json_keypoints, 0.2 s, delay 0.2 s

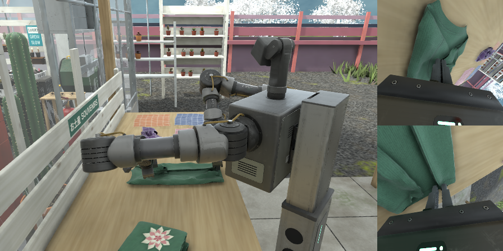R 331 -79 826, 17 -45 -88, 61 -66 45, 10. L 527 193 841, 44 -47 -77, 64 -43 63, 2. Base. Camera -317 902 1486, 61 -71 -36, -76 -65 0
{"right": {"points": [310.6, -25.8, 931.2, 321.7, -69.5, 819.1, 339.8, -89.0, 832.4]}, "left": {"points": [473.9, 250.0, 932.5, 533.5, 188.7, 847.6, 519.5, 198.2, 833.7]}, "base": [0.0, 0.0, 0.000]}

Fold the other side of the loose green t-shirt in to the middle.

{"right": {"points": [309.9, -24.7, 930.0, 319.3, -66.5, 816.4, 342.2, -91.2, 833.7]}, "left": {"points": [474.0, 251.3, 931.8, 539.0, 186.5, 852.3, 514.7, 202.7, 828.2]}, "base": [0.0, 0.0, -0.001]}
